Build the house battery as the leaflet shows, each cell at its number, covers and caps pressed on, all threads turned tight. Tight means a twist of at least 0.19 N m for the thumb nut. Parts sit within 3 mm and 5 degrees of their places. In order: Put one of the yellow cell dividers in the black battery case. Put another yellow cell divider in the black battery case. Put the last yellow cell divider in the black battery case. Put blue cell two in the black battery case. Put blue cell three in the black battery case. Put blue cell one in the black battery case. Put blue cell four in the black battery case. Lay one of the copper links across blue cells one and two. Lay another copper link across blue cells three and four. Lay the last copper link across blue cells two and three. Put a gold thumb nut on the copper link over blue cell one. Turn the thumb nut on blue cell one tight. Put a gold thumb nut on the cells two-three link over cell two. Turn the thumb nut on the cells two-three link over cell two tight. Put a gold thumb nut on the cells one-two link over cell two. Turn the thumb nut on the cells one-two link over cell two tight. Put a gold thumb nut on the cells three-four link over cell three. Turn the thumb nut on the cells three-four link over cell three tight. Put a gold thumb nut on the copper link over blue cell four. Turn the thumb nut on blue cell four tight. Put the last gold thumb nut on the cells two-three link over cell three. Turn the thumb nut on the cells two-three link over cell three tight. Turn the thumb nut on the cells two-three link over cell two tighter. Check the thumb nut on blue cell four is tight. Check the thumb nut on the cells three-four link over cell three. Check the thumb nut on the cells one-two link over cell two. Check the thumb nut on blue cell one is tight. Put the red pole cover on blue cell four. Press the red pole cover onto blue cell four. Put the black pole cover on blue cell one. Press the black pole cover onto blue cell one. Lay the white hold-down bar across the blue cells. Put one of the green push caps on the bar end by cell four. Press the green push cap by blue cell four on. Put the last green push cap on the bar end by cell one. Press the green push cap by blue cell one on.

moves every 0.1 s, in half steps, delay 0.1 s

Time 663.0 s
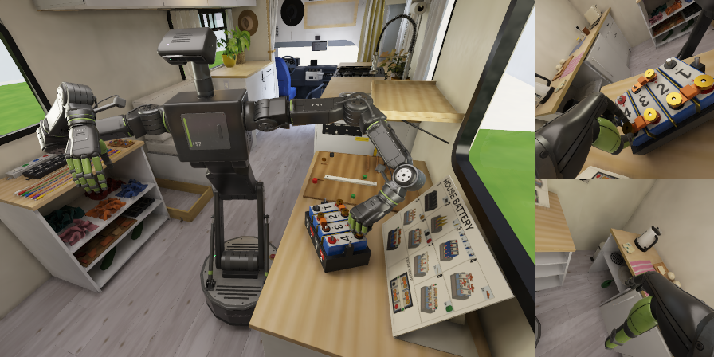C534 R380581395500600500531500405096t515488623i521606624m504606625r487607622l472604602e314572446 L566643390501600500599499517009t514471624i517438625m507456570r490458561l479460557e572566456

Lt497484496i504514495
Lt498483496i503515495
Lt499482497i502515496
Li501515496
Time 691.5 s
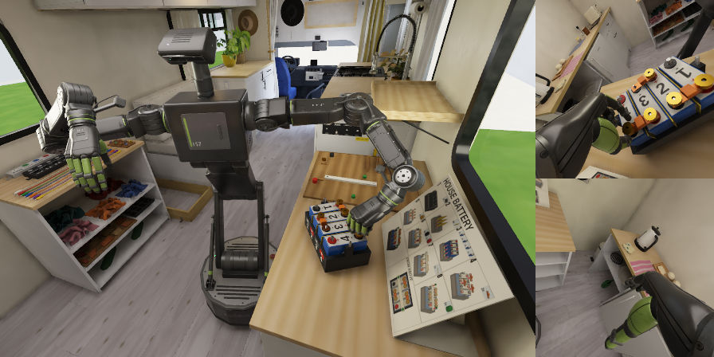C534 R380581395500600500531500405096t515488623i521606624m504606625r487607622l472604602e314572446 L566644390501600500599499517013t509473624i521434625m507456570r490458561l479460557e572566455

Lt503489498i499512498
Lt502485497i502515497
Lt498486497i502514497
Li502514496
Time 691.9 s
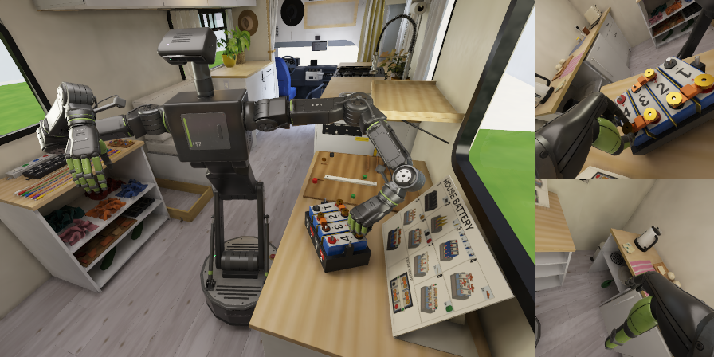C534 R380581395500600500531500405096t515488623i521606624m504606625r487607622l472604602e314572446 L566644389501600500599499517010t515471624i516437625m507456570r490458561l479460557e572566455

Lt498485496i503514495
Lt498485496i504514495
Lt498484496i504514495
Lt498483496i503514495
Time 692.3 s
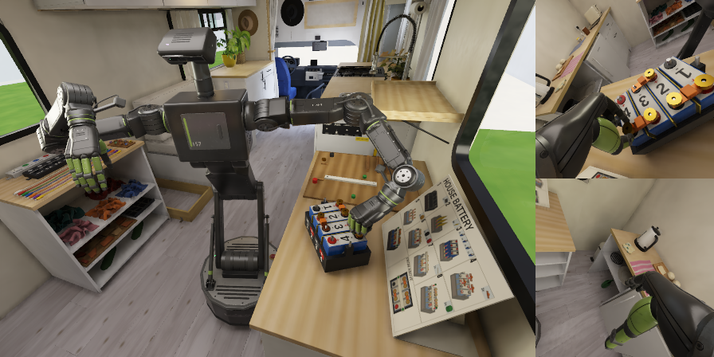C534 R380581395500600500531500405096t515488623i521606624m504606625r487607622l472604602e314572446 L565644390501600500599499517009t512471624i519438625m507456570r490458561l479460557e572566455

Lt499482497i501515496
Li500515496
Lt502483497
Lt497497499i504502499
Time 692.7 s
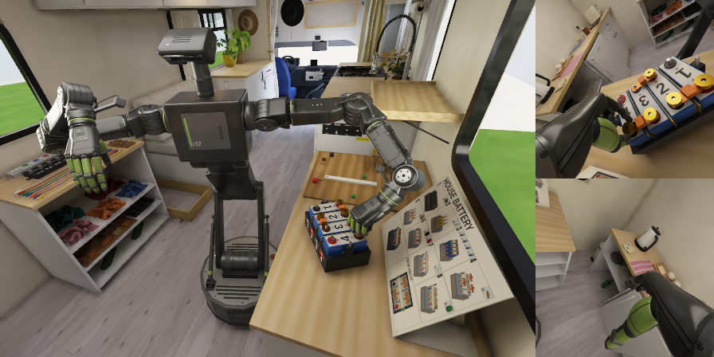C534 R380581395500600500531500405096t515488623i521606624m504606625r487607622l472604602e314572446 L566643390501600500599499517005t506468624i525441626m507456570r490458561l479460557e572566455

Lt495499499i505499499
Lt496501500
Lt501504500i500496500
Lt507507500i493493500
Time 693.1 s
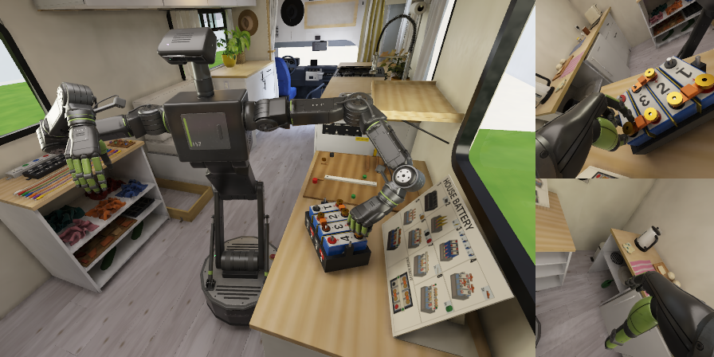C534 R380581395500600500531500405096t515488623i521606624m504606625r487607622l472604602e314572446 L565644389501600500599499517004t500468624i530441625m507456570r490458561l479460557e572566455

Lt513507500i488492500
Lt513505500i488495500
Lt509499500i493501500
Lt504491498i497509498
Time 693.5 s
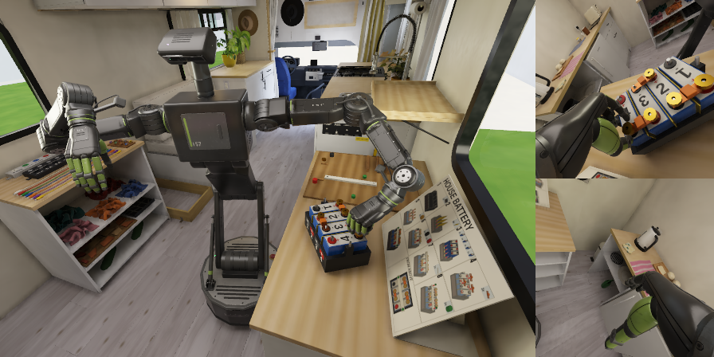C534 R380581395500600500531500405096t515488623i521606624m504606625r487607622l472604602e314572446 L565644390501600500599499517015t514475624i517433625m507456570r490458561l479460557e572566455

Lt502485497i501515497
Lt498485497i502515497
hold
Li503514496
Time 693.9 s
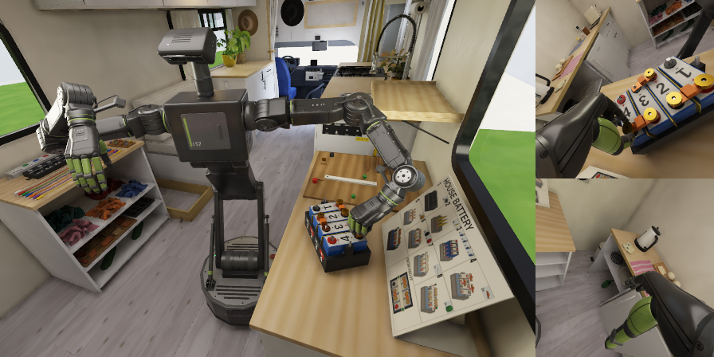C534 R380581395500600500531500405096t515488623i521606624m504606625r487607622l472604602e314572446 L565644389501600500599499517009t515471624i516438625m507456570r490458561l479460557e572566455

Lt498485496
Lt498484496i504514495
Lt498483496
Lt498482496i503515495
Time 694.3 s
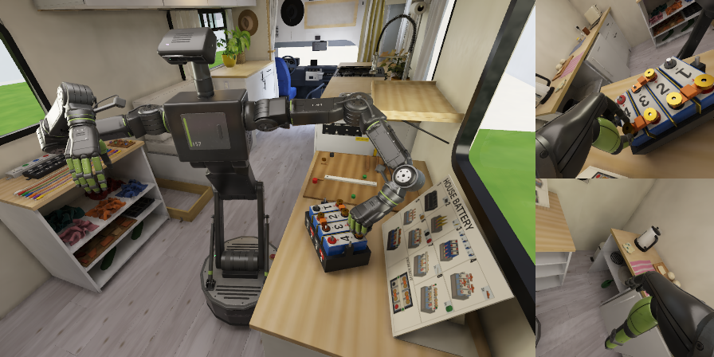C534 R380581395500600500531500405096t515488623i521606624m504606625r487607622l472604602e314572446 L565644389501600500599499517009t511471624i520439625m507456570r490458561l479460557e572566455

Lt500482497
Lt501482497i500515496
Lt497496500i503503500
Lt496499500i504500500
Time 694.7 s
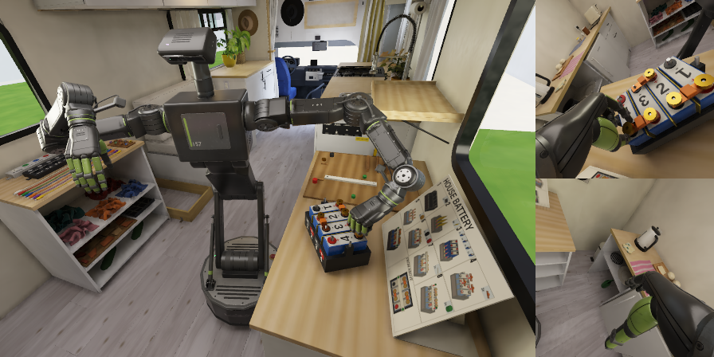C534 R380581395500600500531500405096t515488623i521606624m504606625r487607622l472604602e314572446 L566643390501600500599499517004t504467625i526441626m507456570r490458561l479460557e572566455

Lt495501499i504498499
Lt499502499i502497499
Lt504505500i496494500
Lt511507500i490492500
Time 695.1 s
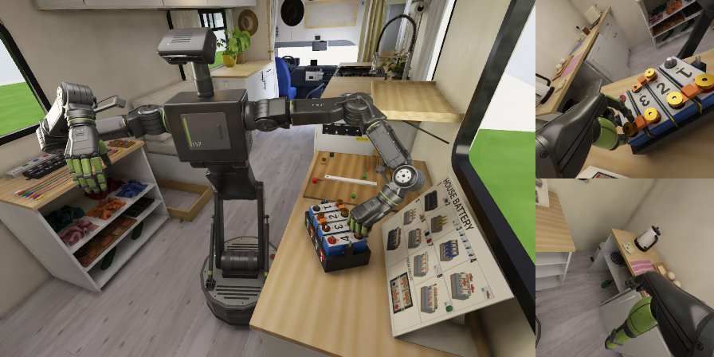C534 R380581395500600500531500405096t515488623i521606624m504606625r487607622l472604602e314572446 L565644389501600500599499517005t500468624i530440625m507456570r490458561l479460557e572566455

Lt514506500i487494500
Lt511502500i490499500
Lt506494499i496506499
Lt503487498i500513498
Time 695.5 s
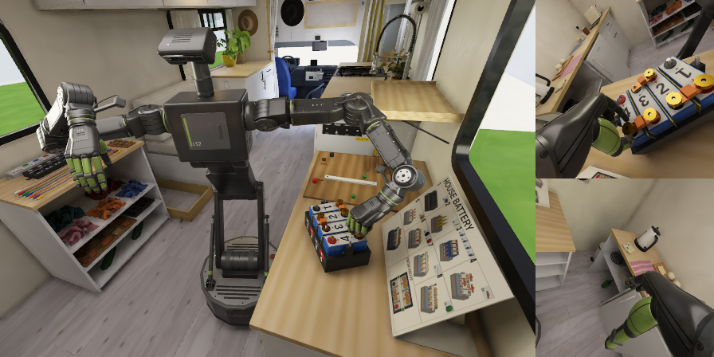C534 R380581395500600500531500405096t515488623i521606624m504606625r487607622l472604602e314572446 L565644390501600500599499517014t515474624i516434625m507456570r490458561l479460557e572566455

Lt501484497i501515497
Lt498486497i502514497
Lt498486496i503514496
Lt498486496
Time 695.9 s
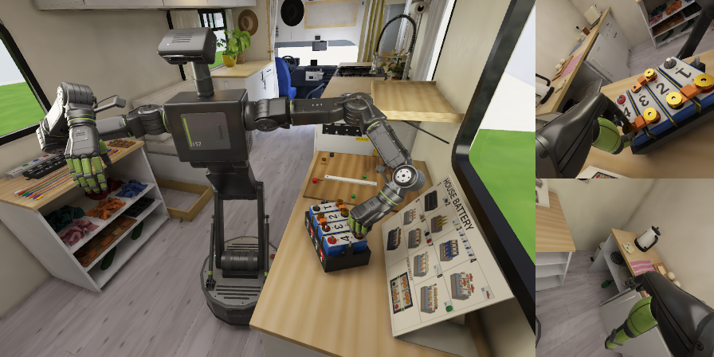C534 R380581395500600500531500405096t515488623i521606624m504606625r487607622l472604602e314572446 L566644390501600500599499517009t515471624i515438625m507456570r490458561l479460557e572566455

Lt498485496i504514495
Lt498484496
Lt497483496i503515495
Lt499482497i502515496
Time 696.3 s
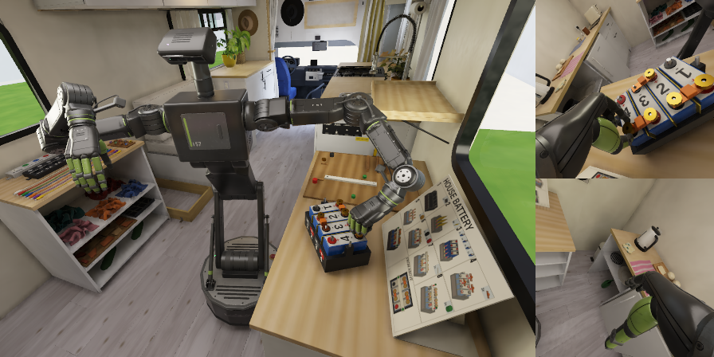C534 R380581395500600500531500405096t515488623i521606624m504606625r487607622l472604602e314572446 L565644389501600500599499517008t511471624i520439625m507456570r490458561l479460557e572566455

hold
Lt503483497i499515496
Lt497497499i503501499
Lt495500499i504498499
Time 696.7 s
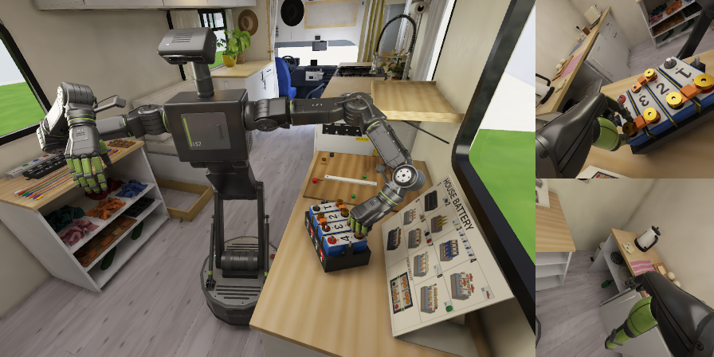C534 R380581395500600500531500405096t515488623i521606624m504606625r487607622l472604602e314572446 L566643390501600500599499517004t504467625i527442626m507456570r490458561l479460557e572566455

Lt496501499i503497499
Lt502504500i499494500
Lt509507500i493492500
Lt514507500i488493500
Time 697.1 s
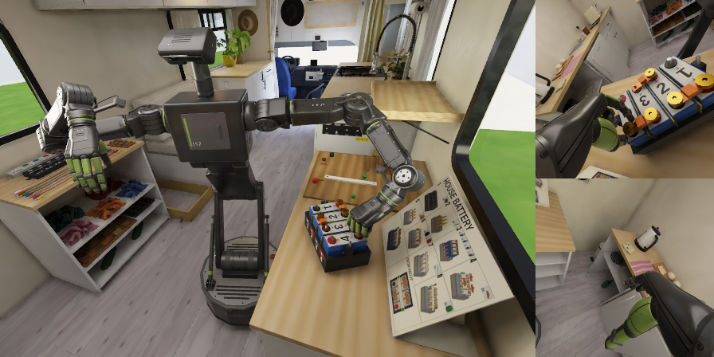C534 R380581395500600500531500405096t515488623i521606624m504606625r487607622l472604602e314572446 L565644389501600500599499517007t502469624i529438625m507456570r490458561l479460557e572566455

L499498503t512504500i488497500
Lt507497500i493503500
Lt503490498i498511498
Lt502485497i501515497
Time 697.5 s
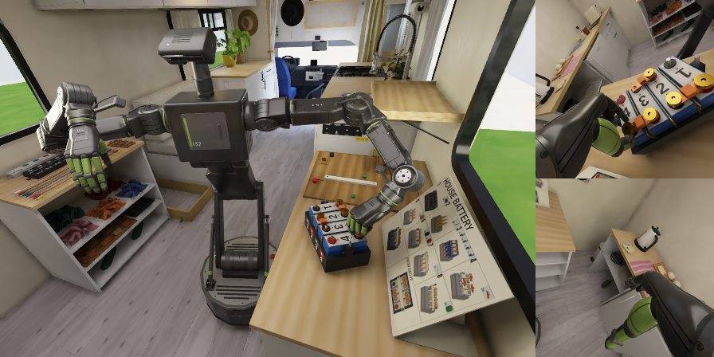C534 R380581395500600500531500405096t515488623i521606624m504606625r487607622l472604602e314572446 L566644389501600500599499517012t515473624i516435625m507456570r490458561l479460557e572566455

Lt498486497i502514497
Lt498486497
Li503514496
Lt498485496i504514495
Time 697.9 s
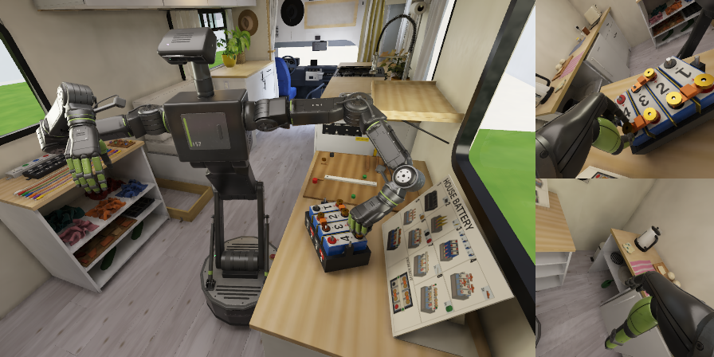C534 R380581395500600500531500405096t515488623i521606624m504606625r487607622l472604602e314572446 L566644390501600500599499517009t514471624i516437625m507456570r490458561l479460557e572566455

Lt497484496i504515495
Lt498483496i504515495
Lt499483497
Lt501482497i501515496
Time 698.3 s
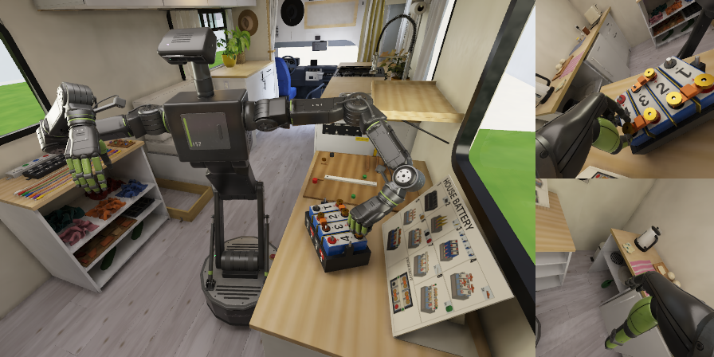C534 R380581395500600500531500405096t515488623i521606624m504606625r487607622l472604602e314572446 L566644389501600500599499517007t508469624i523439625m507456570r490458561l479460557e572566455

Lt502483497i499515495
Lt497496500i503503500
Lt496499500i503499500
Lt496501500i504498500
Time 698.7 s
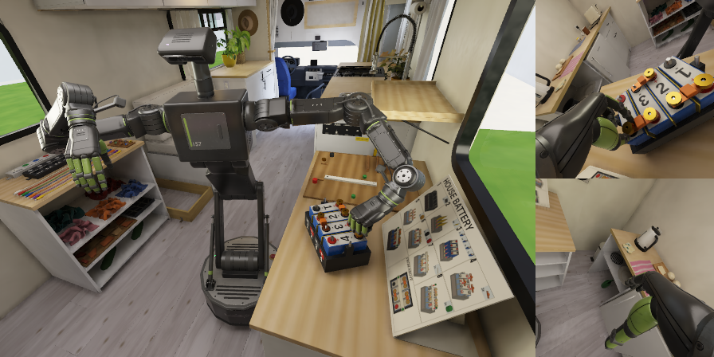C534 R380581395500600500531500405096t515488623i521606624m504606625r487607622l472604602e314572446 L566644389501600500599499517004t503467625i528442626m507456570r490458561l479460557e572566455

Lt499503499i500496499
Lt506506499i495493500
Lt512507499i489492500
Lt513506500i487494500
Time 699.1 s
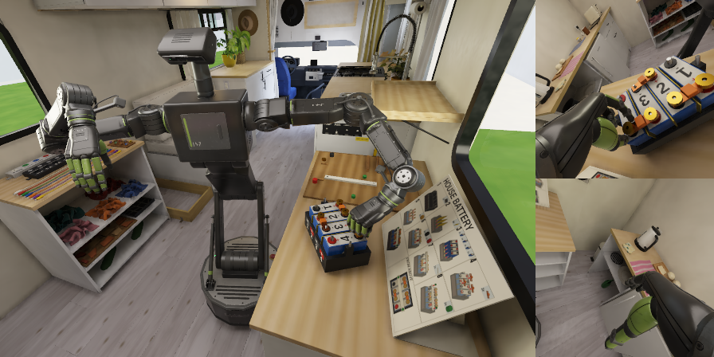C534 R380581395500600500531500405096t515488623i521606624m504606625r487607622l472604602e314572446 L566644389501600500599499517008t502469624i528438625m507456570r490458561l479460557e572566455

Lt509501500i491500500
Lt505493499i497508499
Lt503486497i501514497
Lt502484497i502515497
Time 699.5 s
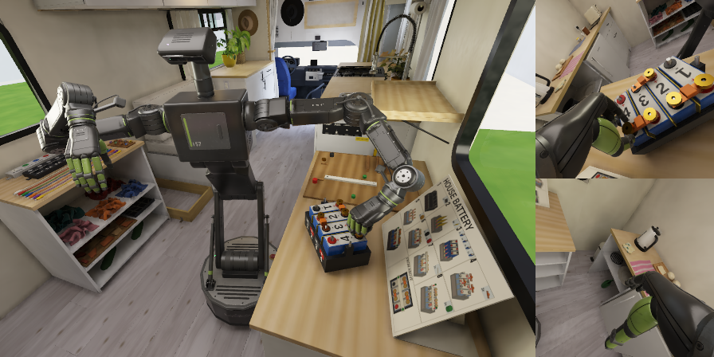C534 R380581395500600500531500405096t515488623i521606624m504606625r487607622l472604602e314572446 L566644390501600500599499517013t515473624i516435625m507456570r490458561l479460557e572566455

Lt498486497i502514496
Lt498486497
Lt498485496i503514495
Lt498484496i504515495
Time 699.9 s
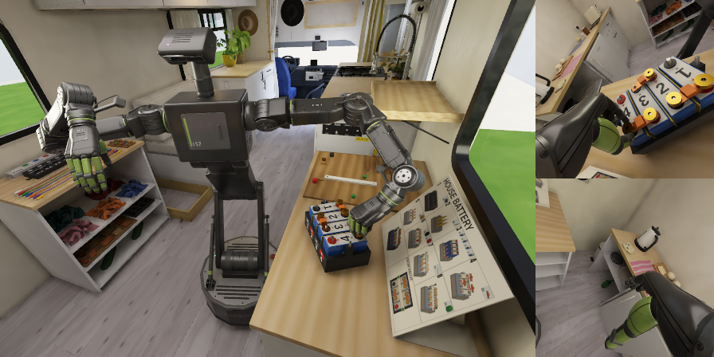C534 R380581395500600500531500405096t515488623i521606624m504606625r487607622l472604602e314572446 L566644390501600500599499517010t514471624i516437625m507456570r490458561l479460557e572566455

Lt497483496i504515495
Li503515495
Lt499482497i501516496
Li500516495
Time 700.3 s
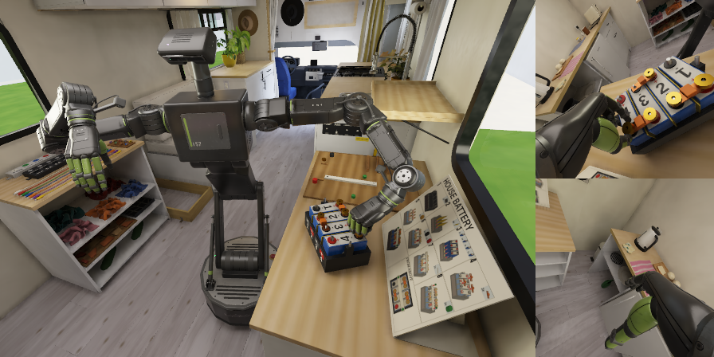C534 R380581395500600500531500405096t515488623i521606624m504606625r487607622l472604602e314572446 L566644390501600500599499517008t508470624i523439625m507456570r490458561l479460557e572566455

Lt503483497
Lt496498500i503501500
Lt496501500i504498500
Lt497503500i502497500
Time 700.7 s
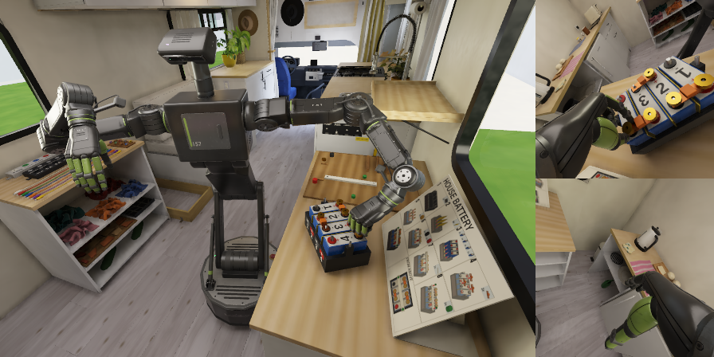C534 R380581395500600500531500405096t515488623i521606624m504606625r487607622l472604602e314572446 L566644390501600500599499517002t503466624i528442625m507456570r490458561l479460557e572566455

Lt503505500i497494500
Lt509507500i491492500
Lt514506500i488494500
Lt512503499i490498499
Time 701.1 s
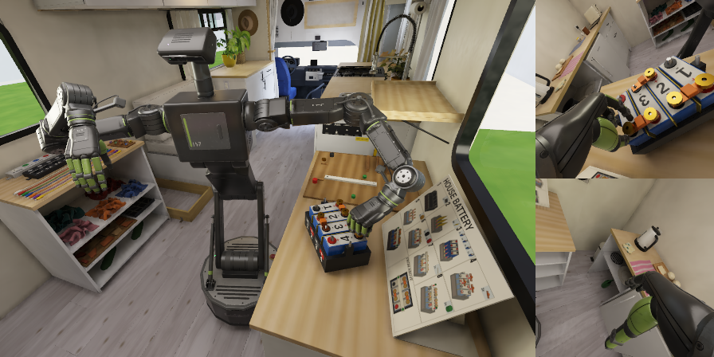C534 R380581395500600500531500405096t515488623i521606624m504606625r487607622l472604602e314572446 L566644389501600500599499517012t507472625i524435625m507456570r490458561l479460557e572566455

Lt507496499i494505499
Lt503488498i499512498
Lt501485497i501515497
Lt498486496i502515496
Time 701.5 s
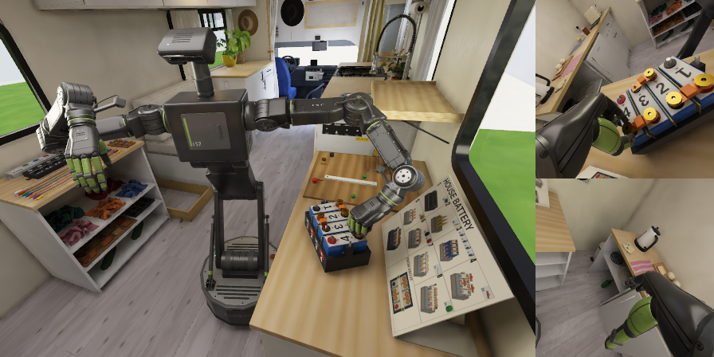C534 R380581395500600500531500405096t515488623i521606624m504606625r487607622l472604602e314572446 L566644389501600500599499517011t516472624i516436625m507456570r490458561l479460557e572566455

Li503514496
Lt497486496
Lt498485496i504515495
Lt498484496i504515495
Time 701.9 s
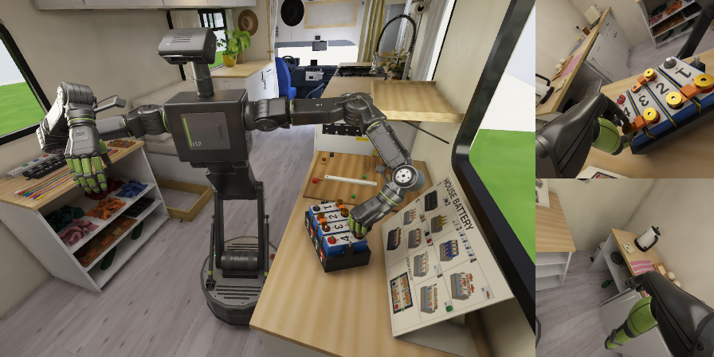C534 R380581395500600500531500405096t515488623i521606624m504606625r487607622l472604602e314572446 L566644390501600500599499517009t512471624i517437625m507456570r490458561l479460557e572566455

Lt499483497
Lt500483497i502515495
Lt501483497i500515495
Li499515496
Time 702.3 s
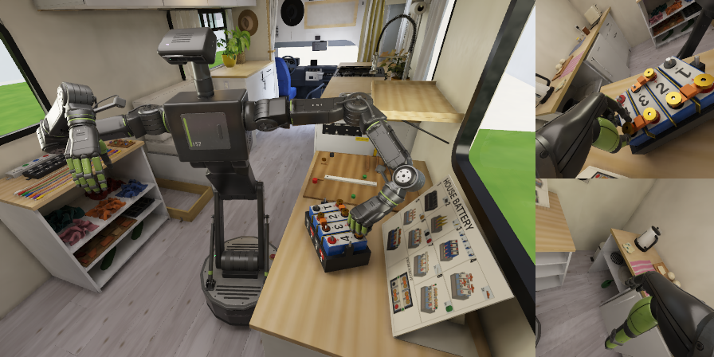C534 R380581395500600500531500405096t515488623i521606624m504606625r487607622l472604602e314572446 L566644390501600500599499517005t507468624i524440625m507456570r490458561l479460557e572566455

Lt497498500i502502500
Lt496501500i504499500
Lt496502500i504497500
Lt500504500i500495500
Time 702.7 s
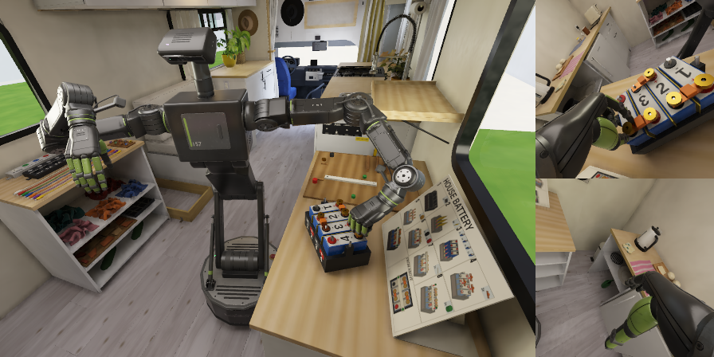C534 R380581395500600500531500405096t515488623i521606624m504606625r487607622l472604602e314572446 L566644389501600500599499517003t501467624i529442625m507456570r490458561l479460557e572566455

Lt507507500i494492500
Lt513507500i488493500
Lt514505500i488495500
Lt509499499i492502499
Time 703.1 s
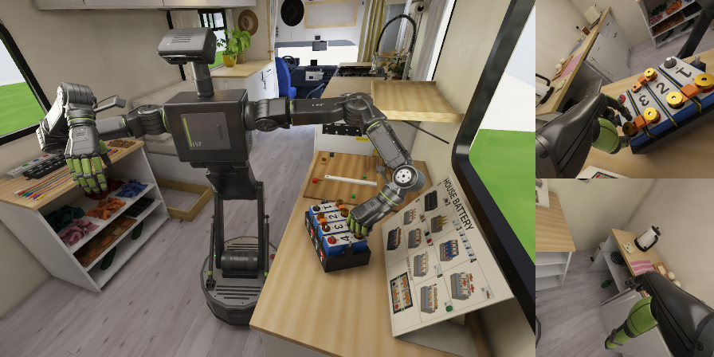C534 R380581395500600500531500405096t515488623i521606624m504606625r487607622l472604602e314572446 L566644389501600500599499517014t510473624i521434625m507456570r490458561l479460557e572566455

Lt504491498i497509498
Lt502485497i501515497
Lt498486497i502515497
hold
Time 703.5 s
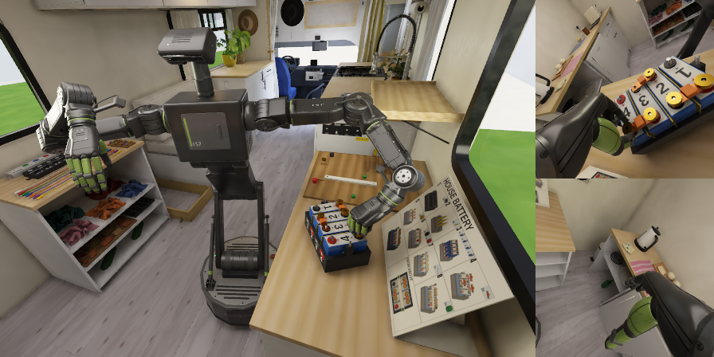C534 R380581395500600500531500405096t515488623i521606624m504606625r487607622l472604602e314572446 L566644389501600500599499517009t516471624i516437625m507456570r490458561l479460557e572566455

hold
Lt498486496i503514495
hold
Li503514495
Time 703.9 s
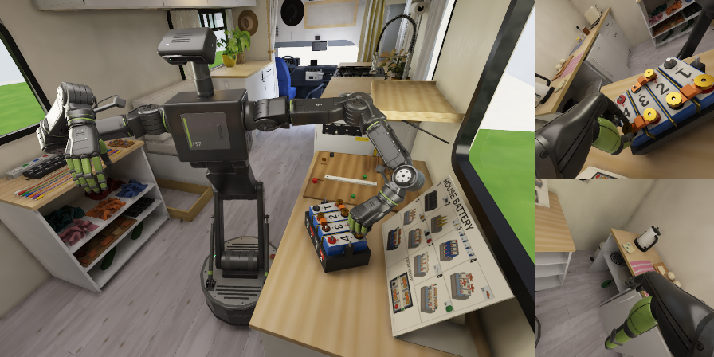C534 R380581395500600500531500405096t515488623i521606624m504606625r487607622l472604602e314572446 L565644390501600500599499517009t513471624i517438625m507456570r490458561l479460557e572566455

Lt499485496i503514495
hold
hold
Lt499499500i501500500
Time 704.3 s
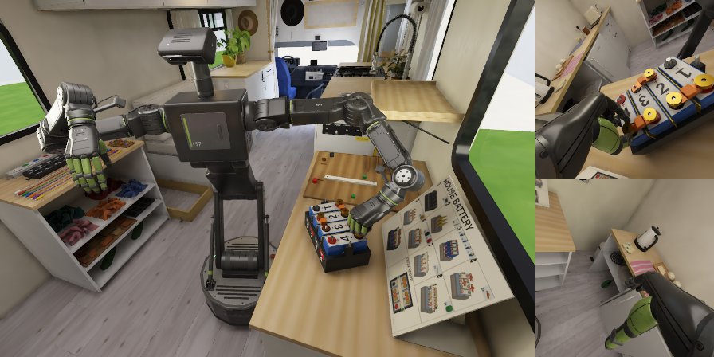C534 R380581395500600500531500405096t515488623i521606624m504606625r487607622l472604602e314572446 L566644390501600500599499517008t510470624i521439625m507456570r490458561l479460557e572566455

Lt499502500i502497500
Lt498503500i502496500
Lt499503500i501497500
Lt502503500i497497500
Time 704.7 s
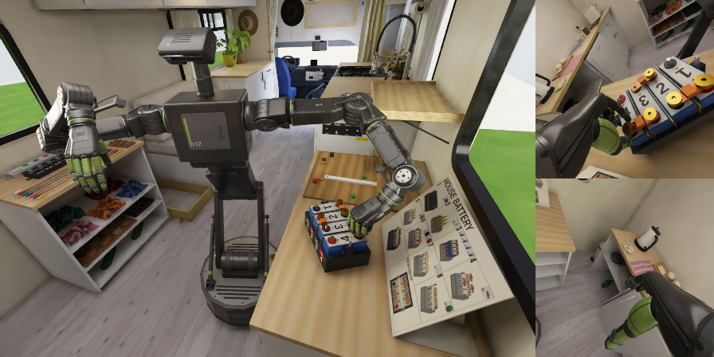C534 R380581395500600500531500405096t515488623i521606624m504606625r487607622l472604602e314572446 L566644389501600500599499517012t508472624i523436625m507456570r490458561l479460557e572566455

Lt505502500i494498500
Lt507502500i493498500
Lt506499500i496501500
Lt503493499i498507499
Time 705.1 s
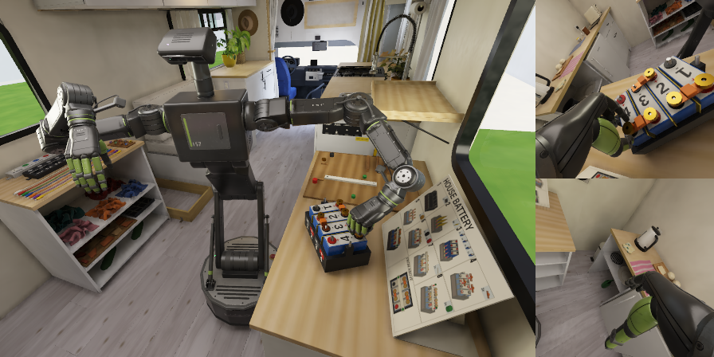C534 R380581395500600500531500405096t515488623i521606624m504606625r487607622l472604602e314572446 L566644389501600500599499517016t514475624i516433625m507456570r490458561l479460557e572566455

Lt502486497i501514497
Lt501484497i502515496
Lt498486497i502515496
hold
Li502514496
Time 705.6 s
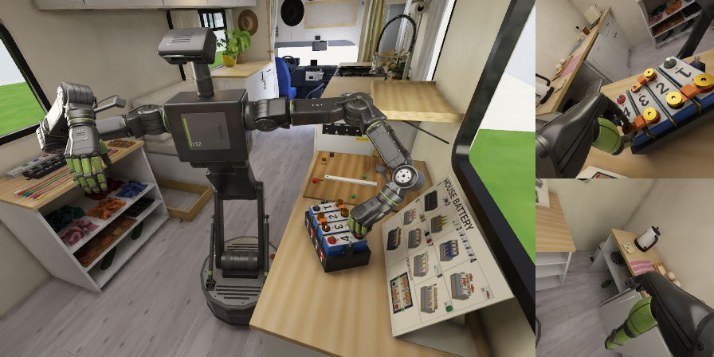C534 R380581395500600500531500405096t515488623i521606624m504606625r487607622l472604602e314572446 L566644390501600500599499517010t514471624i515437625m507456570r490458561l479460557e572566455

Lt499486496
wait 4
Li503514495
Lt502489497i502511497
Lt500497499i501502499
Lt500503500i500496500
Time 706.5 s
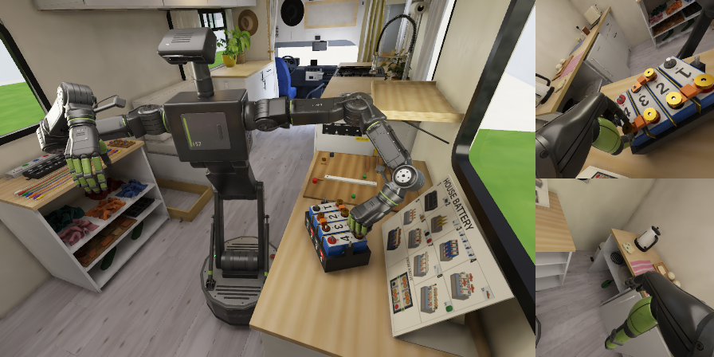C534 R380581395500600500531500405096t515488623i521606624m504606625r487607622l472604602e314572446 L566644390501600500599499517010t515472624i517437625m507456570r490458561l479460557e572566455

Lt499503500
Lt500503500
Li499499500
Lt501501500i498499500
Lt500499500i501500500
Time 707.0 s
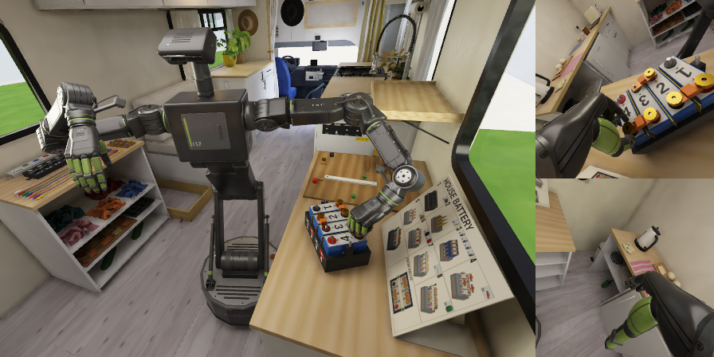C534 R380581395500600500531500405096t515488623i521606624m504606625r487607622l472604602e314572446 L566644389501600500599499517016t515475624i516433625m507456570r490458561l479460557e572566455

Li500499500m500500502r500501502l500500501
Li499499500r500502504l500500502
Lm500501504
Lt500496500i499504500r500500503l501501502
hold
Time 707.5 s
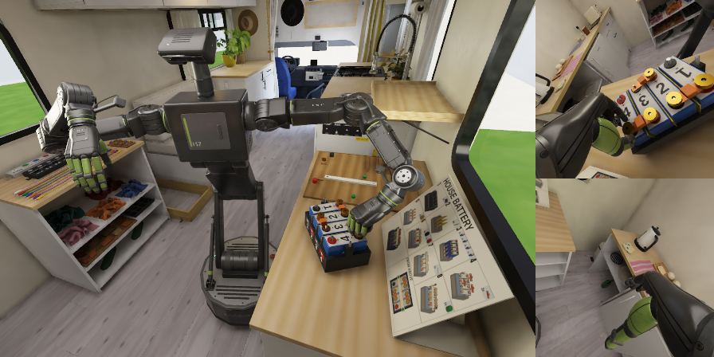C534 R380581395500600500531500405096t515488623i521606624m504606625r487607622l472604602e314572446 L566644389501600500599499517015t515474624i515432625m507456573r490460565l478460558e572566455

Lt500496500i500505500r500500501
Lt500501500
Lt501495499i501505499r500500499
Lt501489497i501510497m500500497r500500497l500500498
Lt502484496i502514496
Li502513496m500500497r500500497l501500497
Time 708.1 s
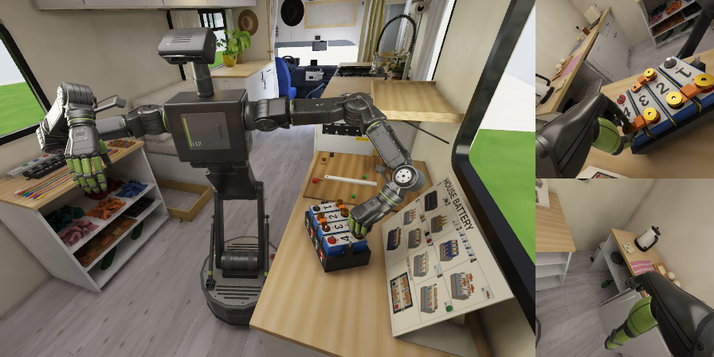C534 R380581395500600500531500405096t515488623i521606624m504606625r487607622l472604602e314572446 L566644389501600500599499517010t515471624i515436625m507457571r490460564l479461558e572566455

Li502514496m500500497r500500497
Lm500500497r500500497l501500497
Lm500500497r500500497
hold
Lt501485496m500500497r500500497l500500498
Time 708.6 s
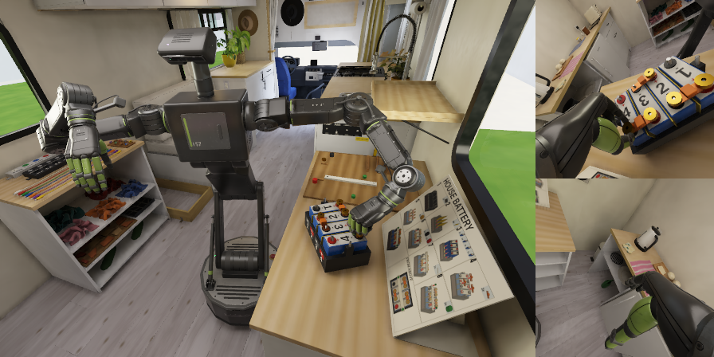C534 R380581395500600500531500405096t515488623i521606624m504606625r487607622l472604602e314572446 L566644389501600500599499517010t515471624i515437625m507456568r491460560l480461555e572566455

hold
hold
Lm500500497r499499498l500499498
hold
hold
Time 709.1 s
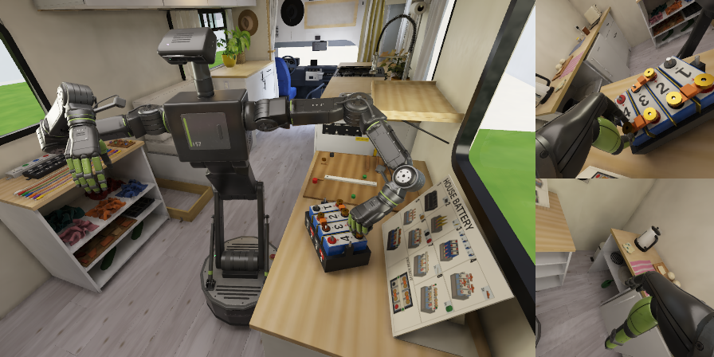C534 R380581395500600500531500405096t515488623i521606624m504606625r487607622l472604602e314572446 L566644389501600500599499517010t515471624i515437625m507456565r491460558l479460553e572566455

Lm500499499r500498499l500499499
hold
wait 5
L497496503
L496496506
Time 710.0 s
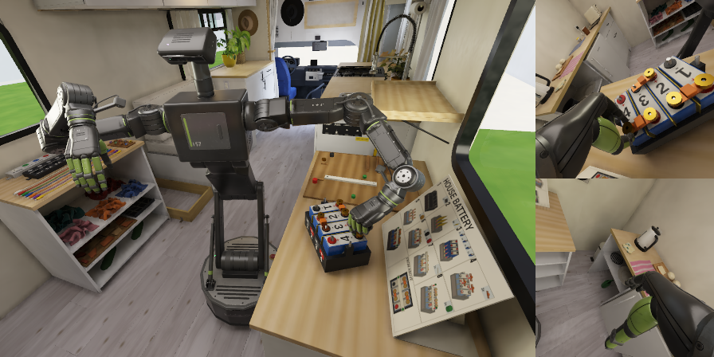C534 R380581395500600500531500405096t515488623i521606624m504606625r487607622l472604602e314572446 L566644389501600500599499517010t515471624i515437625m507455563r490458556l478459551e572566455

hold
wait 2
Lt501487497i502512497m500500501r500500501l500500501
Lt500500499i500499499m500500502
Lt500505500i500495500m500500503r500501502l500501502
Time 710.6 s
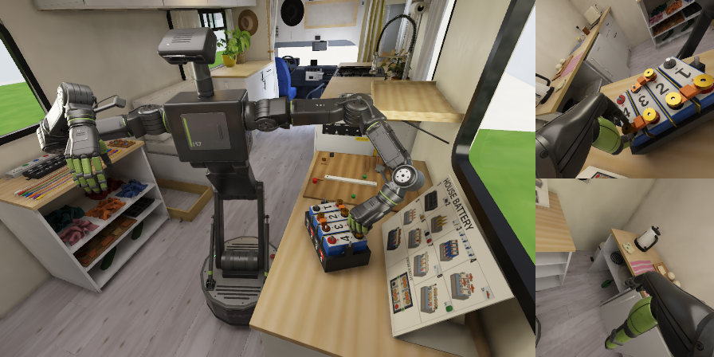C534 R380581395500600500531500405096t515488623i521606624m504606625r487607622l472604602e314572446 L565644390501600500599499517011t514472624i515437625m507455563r490458556l478459551e572567456

Lt500504500r500501502
Lm500500502r500501503l501501502
Lm500500502
Ll501500502
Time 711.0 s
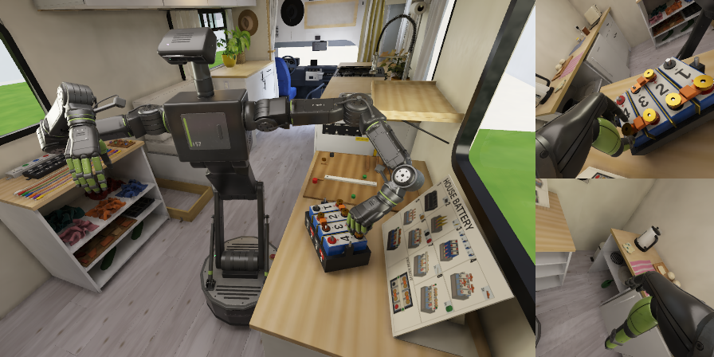C534 R380581395500600500531500405096t515488623i521606624m504606625r487607622l472604602e314572446 L565644390501600500599499517017t513476624i515432625m507455566r490459559l479460553e572567456

Lt501496499i501504499m500500502r500500501
Lt501488498i501512498r500500501
Lt502482496i502518496
Lt498482496i502517496r500500501
Li503516495l500500501
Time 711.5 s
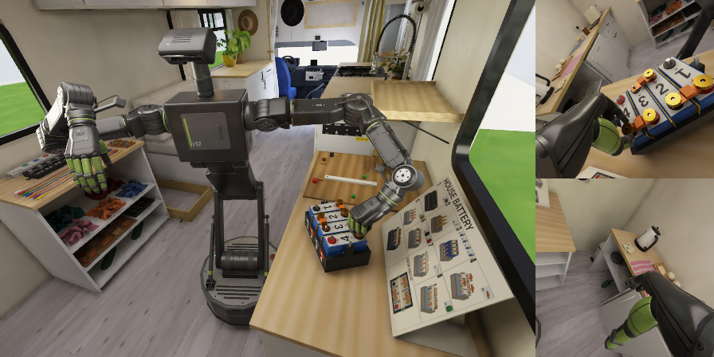C534 R380581395500600500531500405096t515488623i521606624m504606625r487607622l472604602e314572446 L565644390501600500599499517010t514472624i516438625m507456568r490459561l479460555e572567456

Lt498483496m500500501
Lt498482495i503516494
Lt499481495i503516494
Lt499480496i503516495
